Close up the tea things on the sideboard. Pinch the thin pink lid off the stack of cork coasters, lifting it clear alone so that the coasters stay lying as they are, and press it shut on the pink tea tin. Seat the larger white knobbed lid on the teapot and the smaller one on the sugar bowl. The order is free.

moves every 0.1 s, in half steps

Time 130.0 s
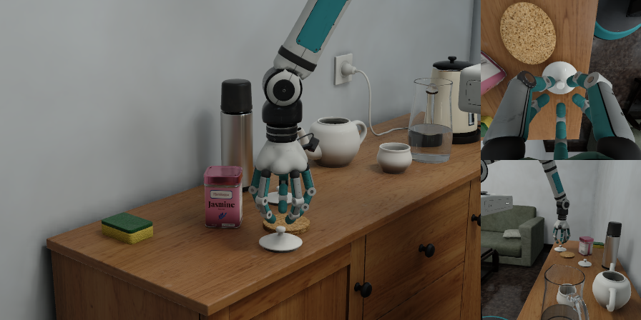C517 R521637616500600500487500401042t500471646i528491647m517523647r483524647l472491647e579489618

hold
R504506499i499500500r500499500l501500500
R504514499t500504500i496501500m498497500r502497500l504501500
R502526501i495502500m497496500r503496500l505502500
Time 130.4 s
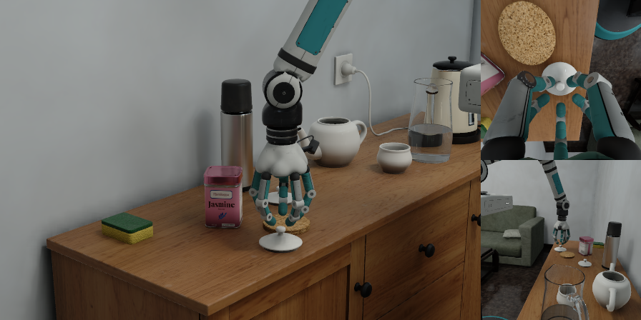C517 R521638616500600500487500401040t500472646i527491647m517523647r483523647l473491647e578491618

R502532501t500504500i495502500m497496500r503496500l505502500
R502526499t500504500i495502500m497496500r503496500l505502500
R502514499t500504500i495502500m497496500r503496500l505502500
R502506501t500504500i495502500m497496500r503496500l505502500
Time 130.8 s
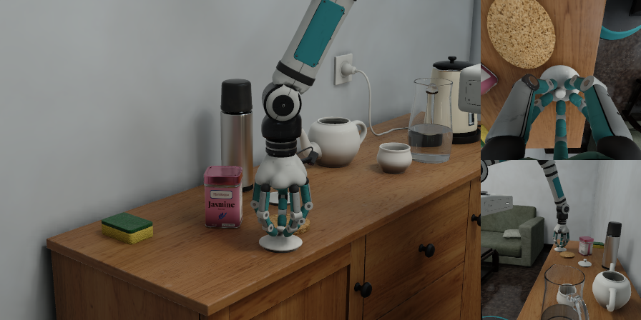C517 R521644616500600500487500401029t500477646i521493647m513518647r487518647l479494647e575495618

Rt500504501i494502500m497496500r503496500l506502500
Rt500504501i494502500m497496500r503496500l506501500
R504498499t500505500i494502500m497495500r503495500l506502500
Rt500506499m497495499r503495499l502500499
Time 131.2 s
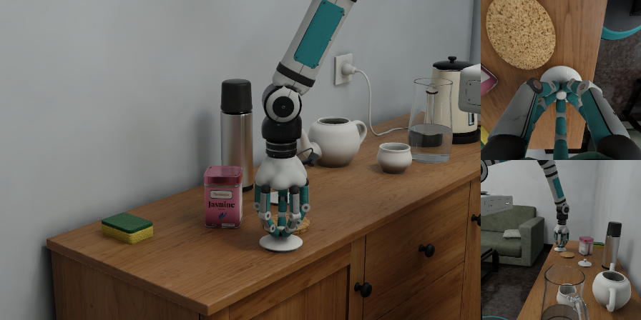C517 R521644616500600500487500401018t500482647i516495648m510514647r490514647l484495648e575495618

Rt500506500i499500499m499499500r501499500
Rt500503498i493502496m497496497r503496497l507502496
Rt500507496i487504493m493491494r507491494l514505493
Rt500510493i483506490m490486490r511486490l519506490
Rt500511494i483506490m490486490
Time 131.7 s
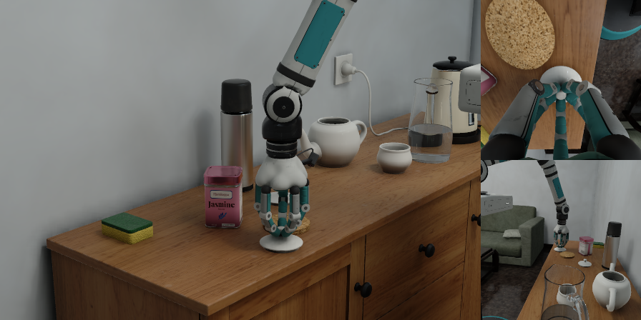C517 R521644616500600500487500401014t500485647i514495647m509513647r491512647l485496647e575495618

R502494499t500510494i483506490
R502484501l517505490
R503470503
R508450521
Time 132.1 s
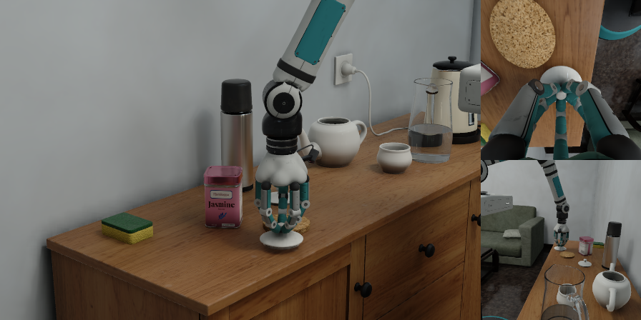C517 R521642616500600500487500401014t500485646i514495647m509513647r491512647l486496647e577493619

R516436543
R524438570
R529448588
R531458595
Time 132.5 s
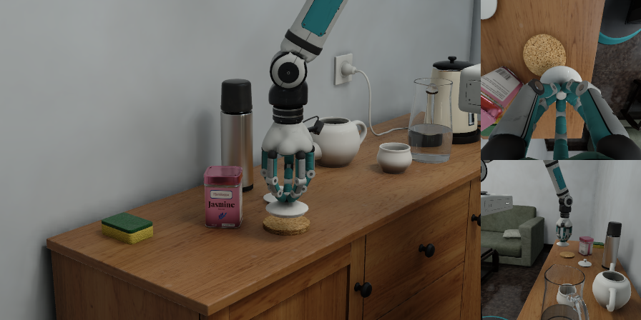C517 R525629630500600500487500401014t500485646i514495647m509513647r491512647l486496647e583483626

R531464597
R534468599
R534470599
R532470601
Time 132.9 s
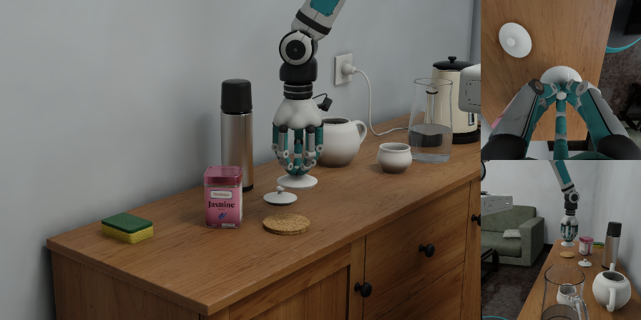C517 R532623652500600500487500401014t500485646i514495647m509513647r491512647l486496647e590477637

R532472601
R532472601
R534472599
R534472599
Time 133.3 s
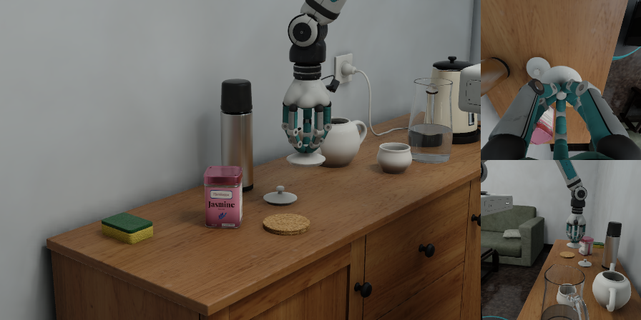C517 R538617673500600499487499401014t500485646i514495647m509513647r491512647l486496647e596474648

R532472601
R532472601
R532474601
R532474601i484507490m491486490r509486490
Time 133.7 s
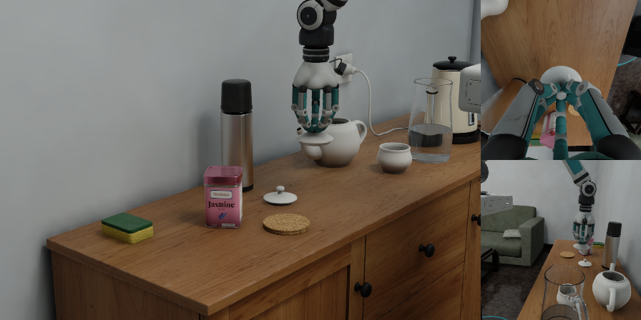C517 R545611695500600500487500401014t500485646i514495647m509513647r491512647l486496647e602474657

R534474600
R534476600
R534478600
R532478601
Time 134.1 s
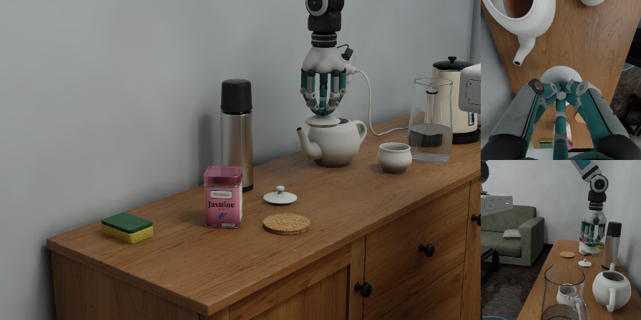C517 R552607717500600500487500401014t500485646i514496647m509512646r491512646l486496647e607476666

R532480601
R533484603
R535490602
R534500600
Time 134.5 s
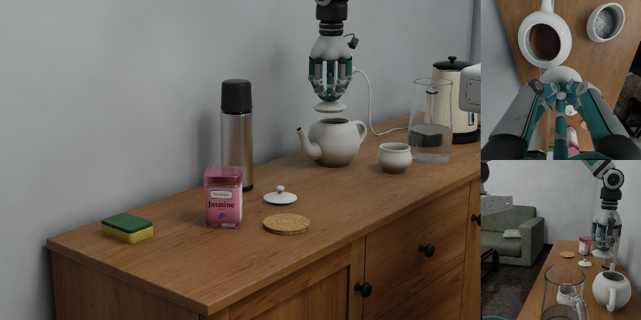C517 R558604740500600499487500401014t500485646i514496647m509512646r491512646l486496647e610481676

R530510593
R524524572
R517534547
R508532523
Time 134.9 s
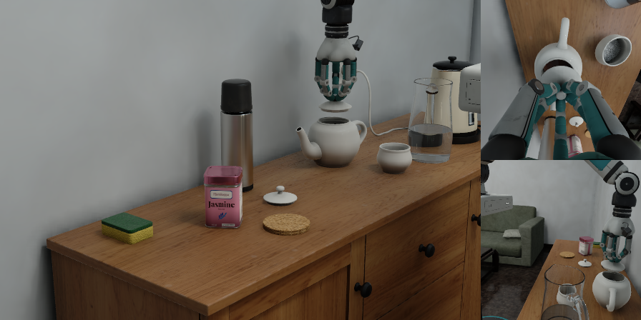C517 R563609756500600499487499401014t500485646i514496647m509512646r491512646l486496647e611491685

R502522506
R501510498
Rm492486491r510487491
hold
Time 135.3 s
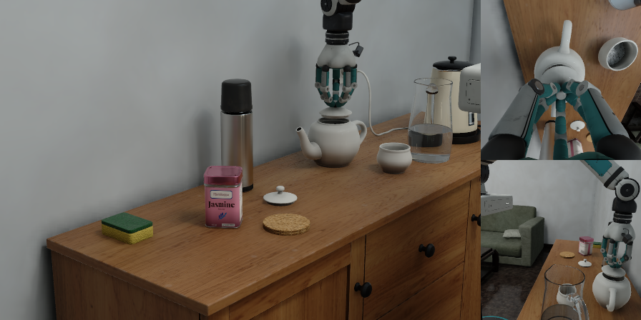C517 R564612757500600500487500401014t500485646i514496647m509512646r491512646l486496647e611493686

hold
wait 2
R501498498
R499500498
hold
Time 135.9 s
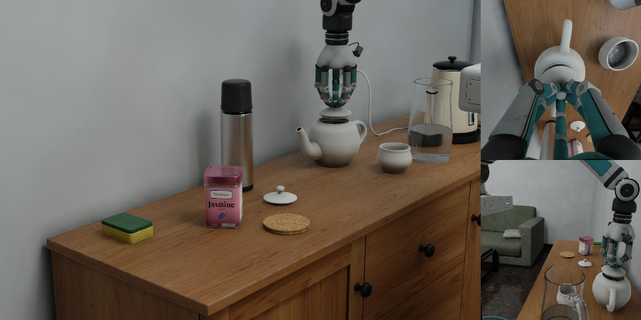C517 R563612757500600500487500401014t500485646i514496647m509512646r491512647l486496647e611493686

R501498498
hold
hold
R502500499
R500504500
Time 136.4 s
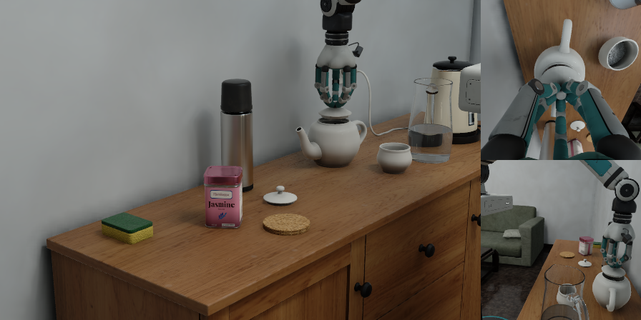C517 R563612757500600500487500401014t500485646i514496647m509512646r491512647l486496647e611493686

R498508501
R498508501
R501508502
R502508499
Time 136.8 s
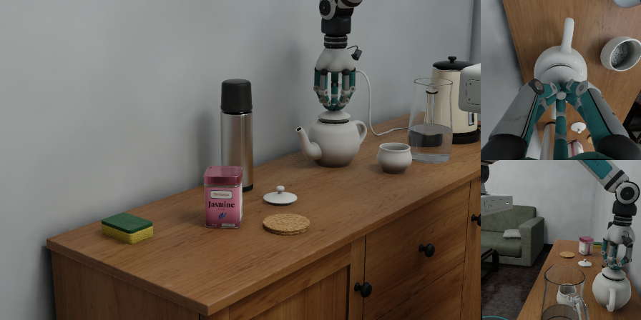C517 R563615757500600500487500401014t500485646i514496647m509512646r491512647l486496647e610495687

R502510499
R501510498
R502508499
hold
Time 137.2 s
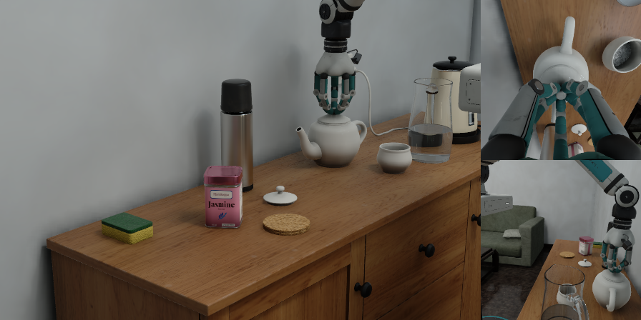C517 R563617757500600500487500401014t500485646i514496647m509512646r491512647l486496647e610497687

hold
Rt500509495i485507491m492488492r509488492l516504491
R501496498t500504498i493503497m496494497r504494497l507502497
Rt500499500i500499500m501500500r500500499l500501500
Rr500501500l499500500
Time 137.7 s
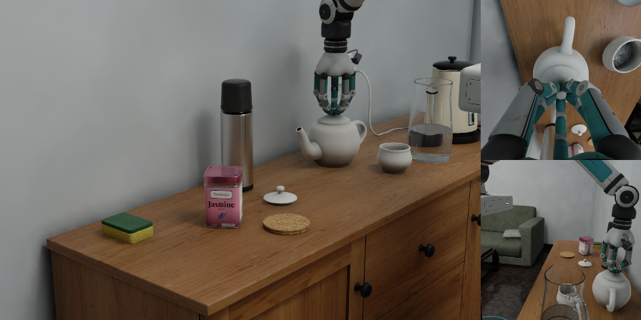C517 R563617757500600500487500401017t500483647i516495648m510513647r490513647l484495648e610497687

Ri501500499m500500499
R502494499t500500499m500500499r500500499l500500499
R502484499t500498499i502500499m501502499r499501499l499499499
R501472496500502500500t500494500i506499500m503505500r496505500l494498499
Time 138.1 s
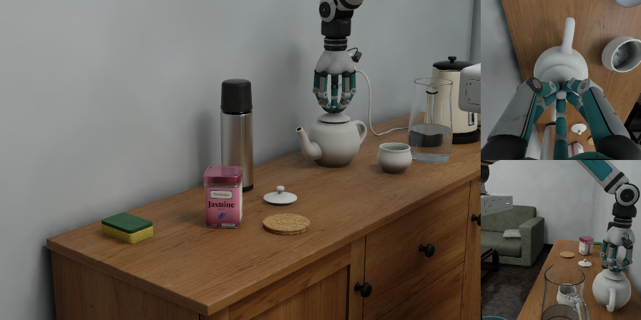C517 R563615757500600500487500401020t500482646i517494647m511514646r490514646l483495647e610496687

R491460475500508500500t500491500i509497499m505507500r494507500l490496499
R479454454500516500500t500489501i510497500m506509501r493509501l489496500
R466468431500526500500t500493500m505506500r495507500
R457490414500532500500l496499500
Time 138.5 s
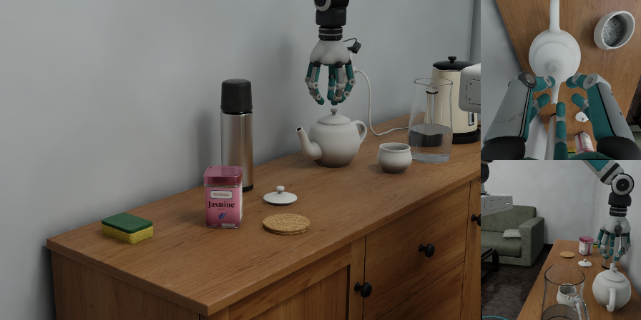C517 R557608746500600500473500404041t500471647i527491647m517523647r483523647l472491647e609488681

R454508409500534500500
R454516409500534500500
R456522410498534501500
R458526410498536501500
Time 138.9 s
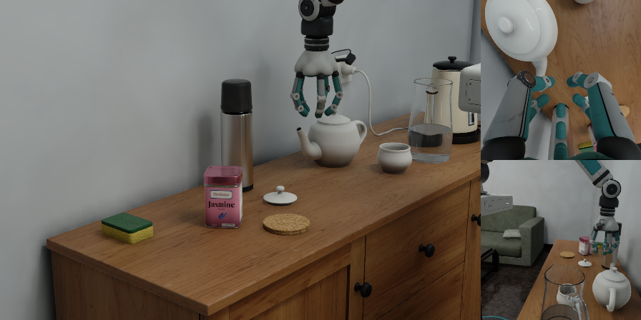C517 R547612726500600500449500414043t500470646i528491647m518523646r482524646l472491646e604484672

R459532412500536500500
R457532412500534500500
R457532412499534502500
R457532412499536502500
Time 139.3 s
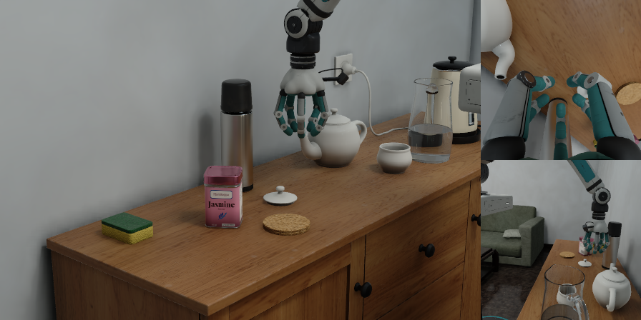C517 R537620707500600500428500430043t500470646i528491647m518523646r482524646l472491646e596485665

R457532414500536500500
R460532416500534500500
R461538420499534502500
R464542425499532502500
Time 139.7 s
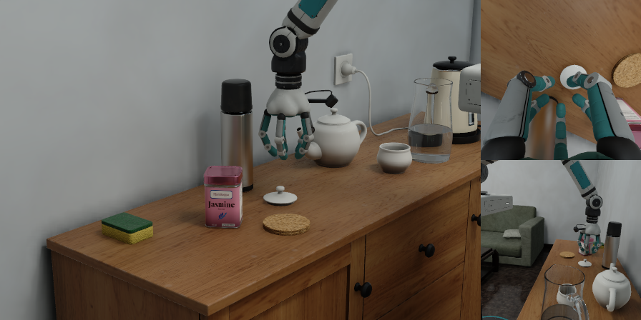C517 R528628689500600500413500451043t500470646i528491647m518523646r482524646l472491646e589488658

R472544444500526500500
R483544463500518500500
R493534483
R498522494499502502500
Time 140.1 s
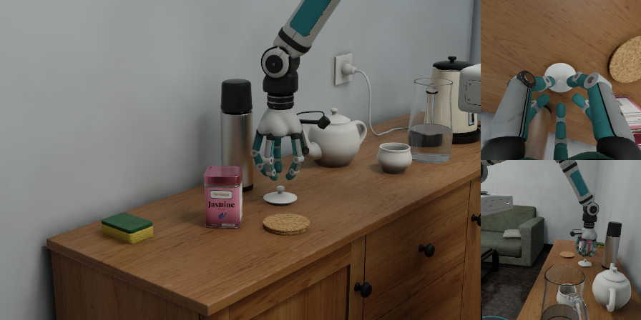C517 R524637682500600500408500461043t500470646i528491647m518523646r482524646l472491646e583494654

hold
hold
R504498501500500500500
hold
R502500499t500501500i497501499m499499500r501499500l501500500
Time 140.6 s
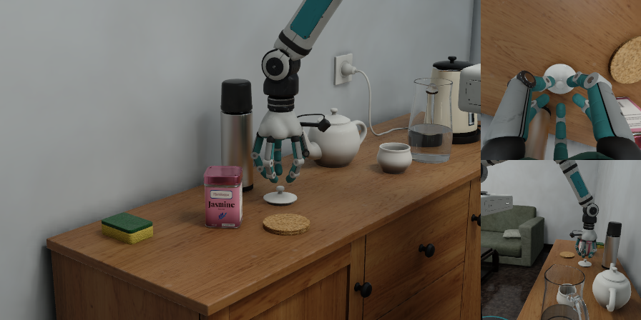C517 R524637682500600500408500461043t500470646i528491647m518523646r482524646l472491646e583495655

R502506499t500504500i494502499m497497500r503496500l505501500
R502516501i495501500
R502526501t500504500i496501500m497496500r503496500l505501500
R502532501t500504500i496501500m497496500r503496500l505502500
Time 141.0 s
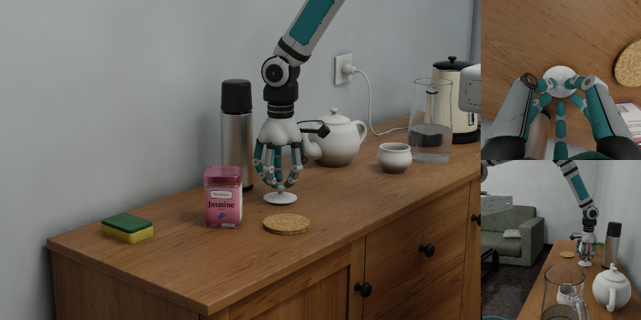C517 R524642682500600500408500461033t500475646i522493647m515520646r485520647l477492647e581498655

R504526501t500504500i495502500m497496500r503496500l505502500
R504516501t500504500m497496500r503496500l505502500
Rt500504500i495501500m497496500r503496500l505502500
R502500499t500504500i495501500m497496500r503496500l505502500
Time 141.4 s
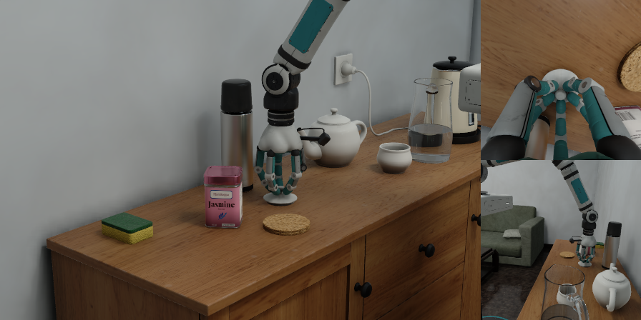C517 R524645682500600500408500461022t500480646i517494647m511515647r489515647l482494647e580501656

Rt500504500i495502500m497496500r503496500l505502500
Rt500504500i495502500m497496500r503496500l506502500
Rt500504500i499500499r501499499l501500499
Rt500505500m500500499r500500499
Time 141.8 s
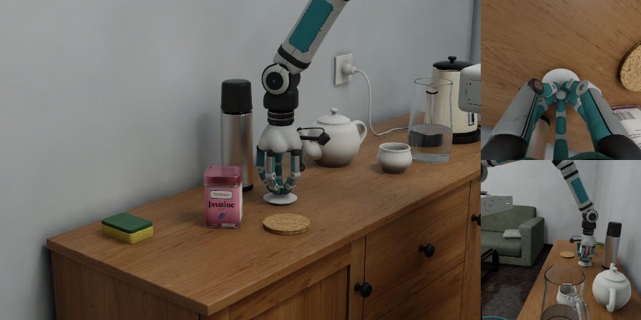C517 R524645682500600500408500461017t500484647i516495648m510513648r490514647l484495648e580501656

Rt500503498i492503496m496494496r505494496l508503496
Rt500506496i486505493m492489493r508488493l515505493
Rt500509493i482506490m489485490r511484490l519506490
Ri483506490l517506490
Rt500509495r510486491l517507490
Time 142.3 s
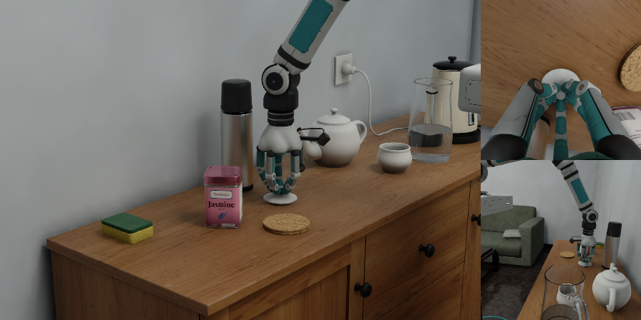C517 R524646682500600500408500461014t500485646i514495647m509512647r491512647l486495647e580501656

hold
R502498501m491487491
R505498503
hold
hold
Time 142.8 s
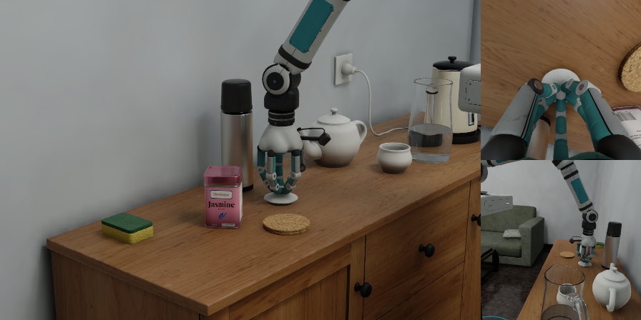C517 R524646683500600500408500461014t500485646i514495647m509512647r491512647l486495647e580501656

hold
R502486499
R504470501
R517452510
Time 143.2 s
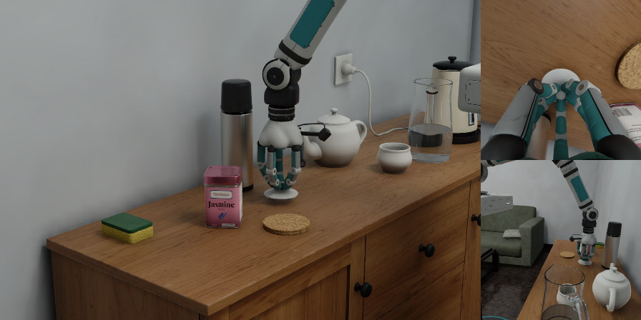C517 R525642683500600500408500461014t500485646i514495647m509512647r491512647l486495647e581499656

R534440524
R554444539i484507491r509486491l516508490
R572454550
R580464557
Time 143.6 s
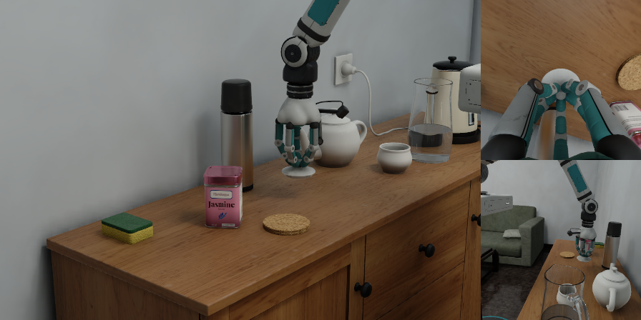C517 R537631692500600500408500461014t500485646i514495647m509512647r491512647l486495647e589488659

R581468558
R581472558
R583472560
R583474560
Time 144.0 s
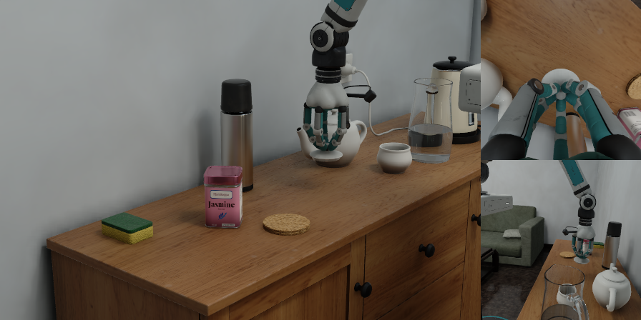C517 R554625705499600500408499461014t500485646i514495647m509512647r491512647l486495647e600481665

R583474558
R583476558
R583476560
R585478559
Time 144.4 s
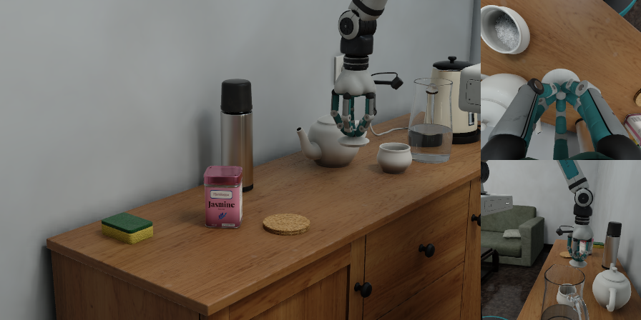C517 R572620718500600500408499461014t500485646i514495647m509512647r491512647l486495647e611476670

R583478560
R583482560i484508490l516508490
R583488560
R581498558
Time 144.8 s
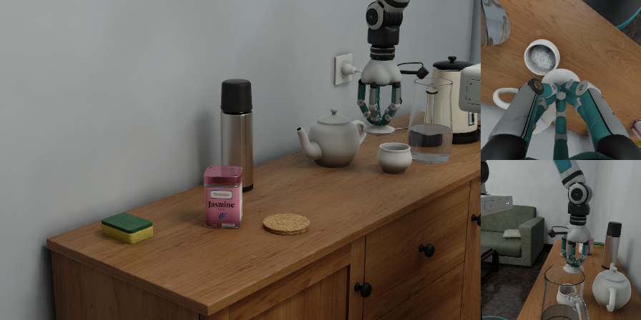C517 R590617731499600500408499461014t500485646i514495647m509512647r491513647l486495647e621474676

R575510552
R556526538
R536538523
R515534510
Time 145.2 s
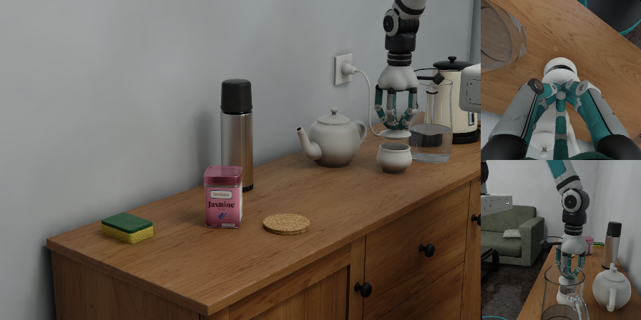C517 R600624739500600499408499461014t500485646i514495647m509512647r491513647l486495647e626479683

R505522503
R501510498
hold
hold
hold
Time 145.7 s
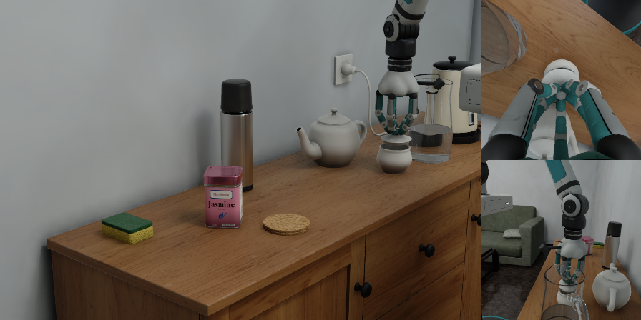C517 R600626739500600500408500461014t500485646i514495647m509512647r491513647l486495647e625481684

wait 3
R499498498
hold
hold
R501498498
Rm491486491r509485490l516509490
R501500498
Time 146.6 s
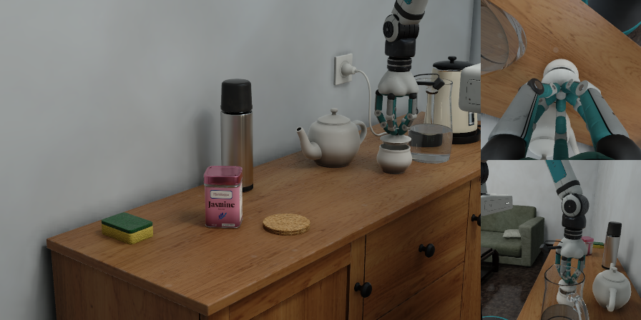C517 R600626738500600500408500461014t500485646i514495647m509512647r491513647l486495647e625481684

R501504498
R499508498
R499510498
R501510498
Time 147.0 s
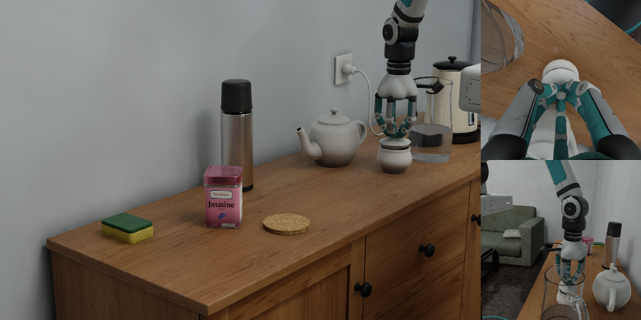C517 R600628738500600500408500461014t500485646i514495647m509512647r491513647l486495647e625482685

R501510498
R502510499
R500508500
R502506499
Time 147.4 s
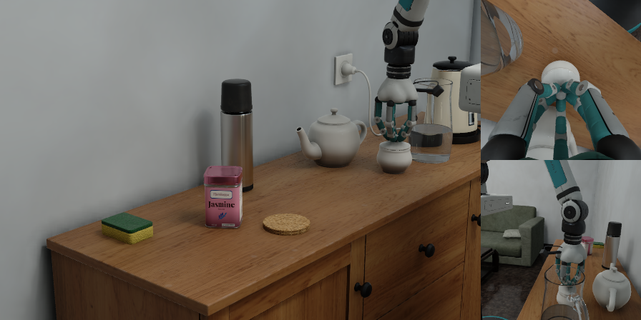C517 R600631738500600500408500461014t500485646i514495647m509512647r491513647l486495647e624483686

hold
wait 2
Rt500505498i491504495m494492495r505492495l509505495
Rt500501500i499500500m499499500r501499500l501501500
R499496498t500499500i501500500m500501500r500501500l499500500
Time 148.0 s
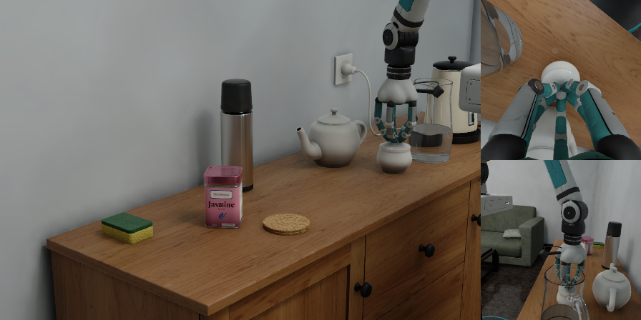C517 R600631738500600500408500461016t500484647i515495648m509513648r491514648l485495648e624484686

Rm501500500
Rt500499499i501500499m500500499r499500499l500500499
R502496499m501501499r499500499l499500499
R502484499t500496499i504499499m503504499r497503499l496499499
